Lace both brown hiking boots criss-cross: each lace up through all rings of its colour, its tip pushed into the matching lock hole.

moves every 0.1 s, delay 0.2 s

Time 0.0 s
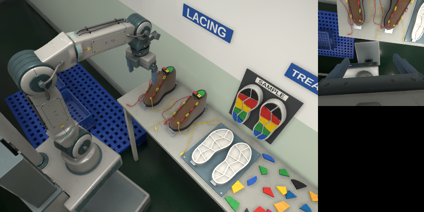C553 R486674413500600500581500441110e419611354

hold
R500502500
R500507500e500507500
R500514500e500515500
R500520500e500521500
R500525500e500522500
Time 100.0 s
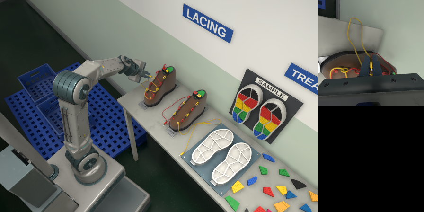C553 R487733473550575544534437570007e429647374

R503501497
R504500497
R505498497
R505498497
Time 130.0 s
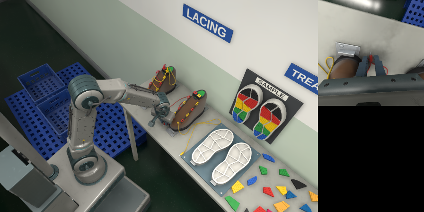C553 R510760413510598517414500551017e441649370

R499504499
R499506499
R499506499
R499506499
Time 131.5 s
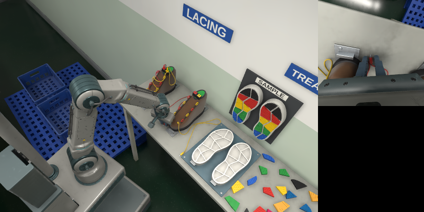C553 R510762413510598517414500551017e442649370

R500500500500500500483
hold
hold
hold
hold
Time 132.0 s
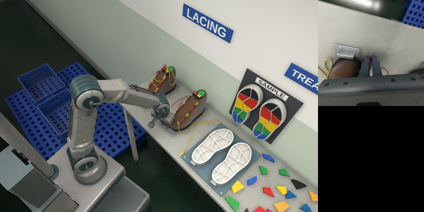C553 R510762413510598517414500551006e442649370

hold
R499487499500493500500
R497475499500487500500
R491472500500484500500
R484478501500484501500
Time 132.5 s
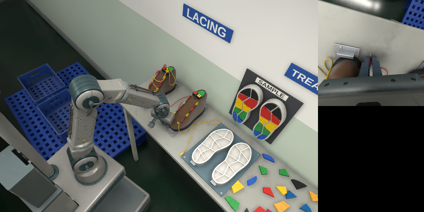C553 R509759413509598517411500545006e439648368

R479488500500485500500
R477500497500486500500
R475514491500484500500
R476523485500484500500
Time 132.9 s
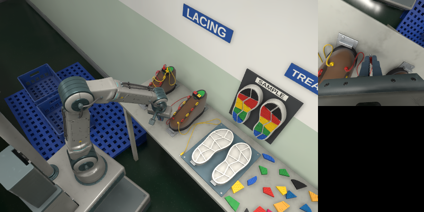C553 R502751413505598519403501523006e432646365

R484524483500489500500
R493520485
R498512490
R500504496500500500510
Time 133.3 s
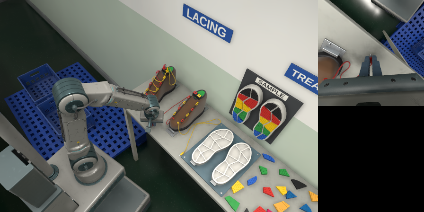C553 R494760407502598520400501505006e431646364

hold
hold
hold
hold
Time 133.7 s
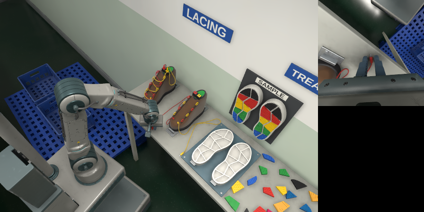C553 R494762405502598520400501505016e432646364

hold
R500498501499484497500
R500496501498468494500
R500496501497462493500
R500496501497462494500
R500496502497462494500
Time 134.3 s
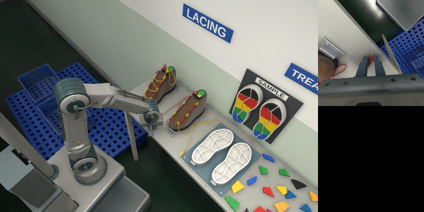C553 R494761406501598518403506475016e431646364

R500496502497462494500
R500496501497462495500
R500496501497462495500
R501496502497462495500
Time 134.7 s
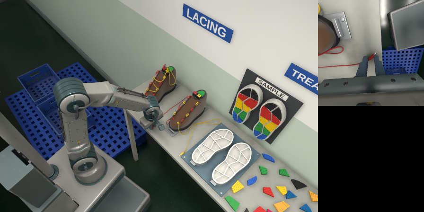C553 R494759406501599514433511427016e431646364

R500496502497462496500
R500496501497462496500
R500496501498462496500
R500496501498462497500
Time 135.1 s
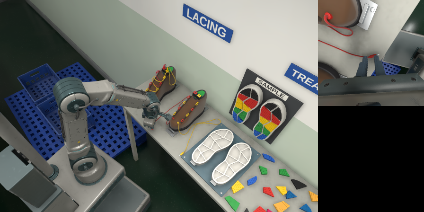C553 R494757407500599510483510402016e431646364

R500496502497462497500
R500496502497462497500
R500496501497462498500
R500496501497462498500
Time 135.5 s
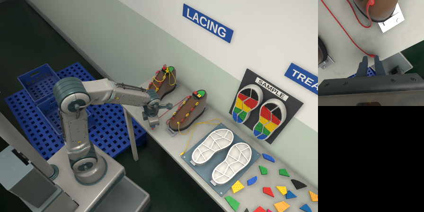C553 R494755408501600507539506408016e431646365

R500496502498462498500
R500496502498462499500
R501496501497462499500
R501496501497461499500
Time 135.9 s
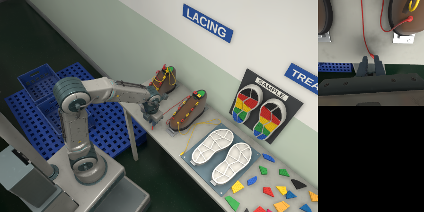C553 R494754408500600504582502443016e432646365

R500496501498464500500
R500498501499478500500
R500499500499492500500
hold
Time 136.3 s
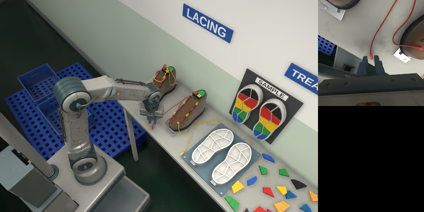C553 R494752409500600501600500492016e432646365

hold
R499509500
R499517501
R499520501e513503502
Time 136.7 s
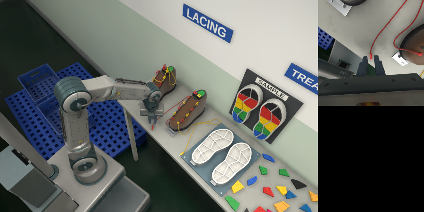C553 R494752409500600500600500495016e433646366

R499518501
R500511500
hold
hold
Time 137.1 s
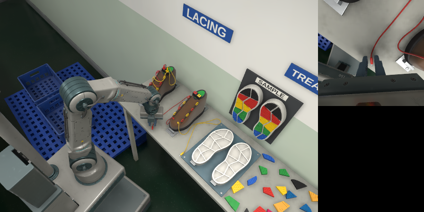C553 R493760409500600500600500495016e437648367

R500500500
hold
R500502501
R500504502
R500506502500499500500
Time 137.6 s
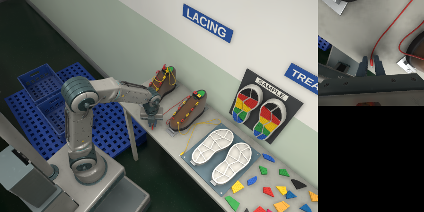C553 R494761409500600500600500495016e438648367

R501505502
R501505502
R501505503
R500500500
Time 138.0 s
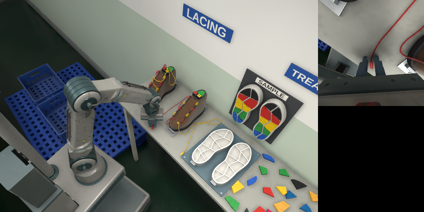C553 R494763410500600500600500496016e439648368

hold
hold
hold
hold
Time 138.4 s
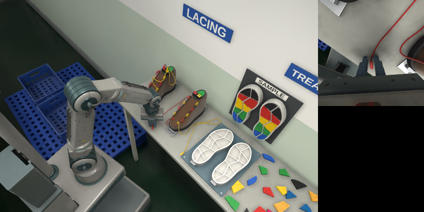C553 R494763410500600500600500496016e439648367

hold
hold
R500499500
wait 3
R500500500500500500484
hold
hold
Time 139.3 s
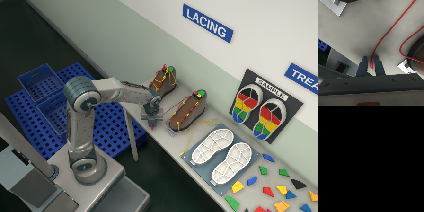C553 R494762410500600500600500496007e439648367

hold
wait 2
R500487500502503500500
R500472499503507500500
R500454498504511503500
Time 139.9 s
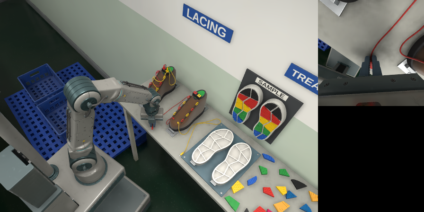C553 R494761410500600501600500494006e438648367

R501444497504513505500
R501438496505514504500
R501437494505514501500
R502436492506513497500
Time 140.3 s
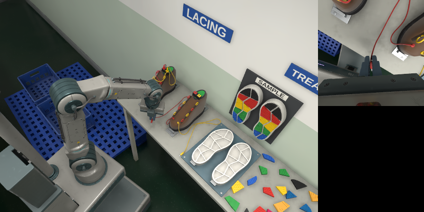C553 R494738409496600508597505477006e426645362

R504437491506513493500
R504438489506513491500
R506439487507513490500
R508440485508513489500
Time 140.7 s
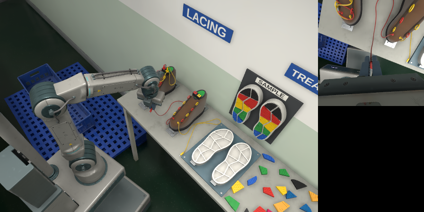C553 R496711405507598516591500458006e411645357

R509440483508513489500
R510440482509512489500e480503499
R511441481509511490500
R511442480510512490500
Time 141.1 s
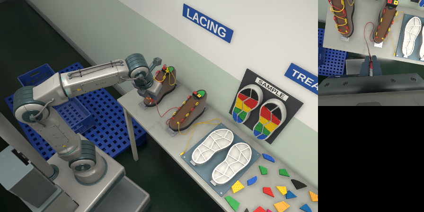C553 R499685398527593525581492442006e400646354

R512442480511512490500
R512441479511511490500
R512442480511510490500
R512442479512510490500
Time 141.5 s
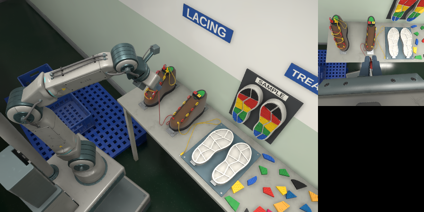C553 R504659389545583532568491428006e398647354

R512441479513510490500
R513441479514510491500
R513442480514510491500
R513442480514509491500
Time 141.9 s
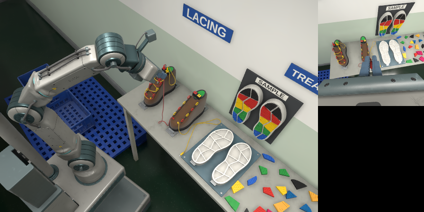C553 R509634380561569538555496417006e401646354

R512441480515508491500
R513442479515507491500
R514444480515507491500
R519455485513506492500
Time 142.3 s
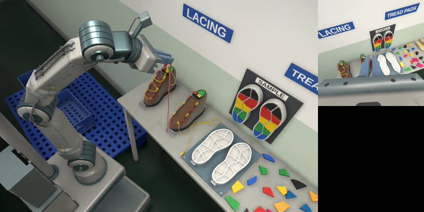C553 R513609371574552542545508411006e411645354

R526470490510506493500
R540489495508507493500
R553502499508508492500
R561509502508508491500
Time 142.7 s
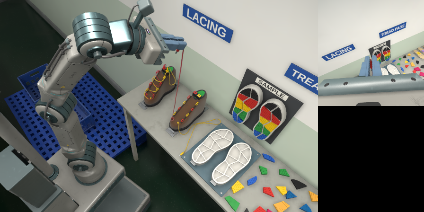C553 R524596366583537541538517409006e424645354

R564512502509509490500
R561517503509509490500
R554524504509508492500
R537537506510505501500
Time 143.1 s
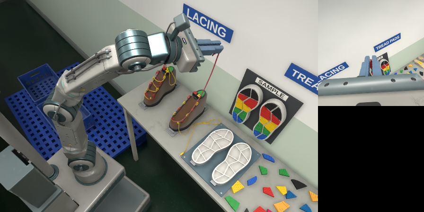C553 R550600366592520534529524407006e428645355

R519550507512503510500
R504558508513502516500
R496562508513502518500
R493564508513502519500
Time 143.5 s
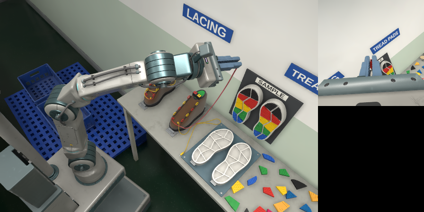C553 R560620368592524532520542411006e426645356

R492564509513503519500
R492563509513504519500
R491563509513504519500
R490562509512505519500
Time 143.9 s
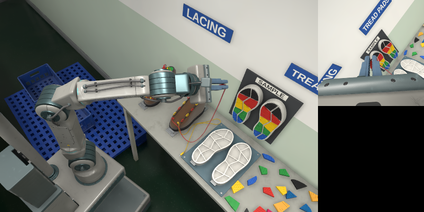C553 R556647372585540534502562422006e420645355

R490562509511506519500
R491563509511507519500
R491563509511507519500
R491562509511507519500
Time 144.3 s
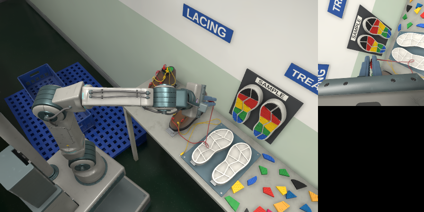C553 R552673375575556536477573435006e419645355

R490562509511508519500
R490562509510509519500
R490562509509509518500
R490561508508509518500
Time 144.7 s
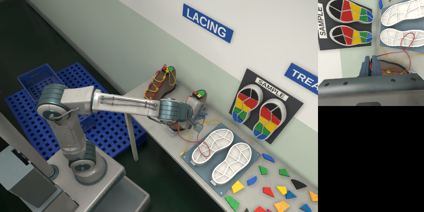C553 R548700379562568538450572452006e424645356

R490562509508509517500
R490561511507509516500
R489557513505507514500e524504504
R487546517503504508500
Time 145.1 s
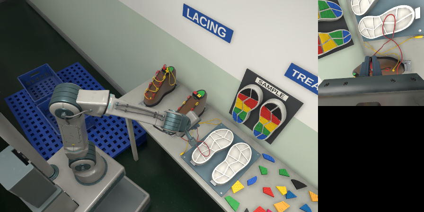C553 R544727384549578539428562469006e433646358

R486534519
R485523522499499500500
R488516520499499499500
R493508512
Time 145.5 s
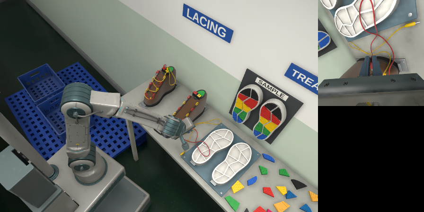C553 R538743392545580540423557473006e438647360

hold
R500499500500499500500
hold
hold
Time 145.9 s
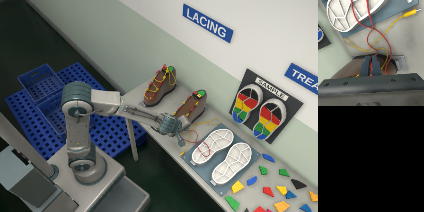C553 R536745395545580540423558472006e437647360

R500500500
R501500502499499499500
R502499504498497498500
R501498506498497498500
R499498505
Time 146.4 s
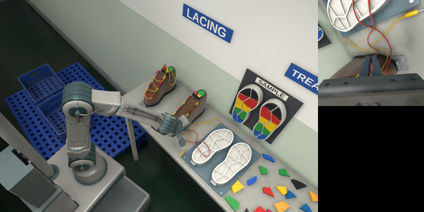C553 R537745396545580540425558469006e438647361

R498499505
R498499505
R497499505
R497499505
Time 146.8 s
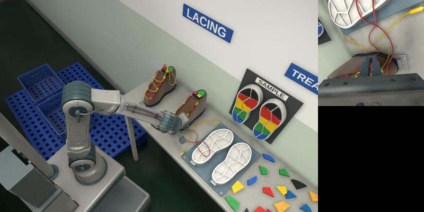C553 R536744398546580540425558468006e437647361

R497499505
R497499505
R497500505
R497500505
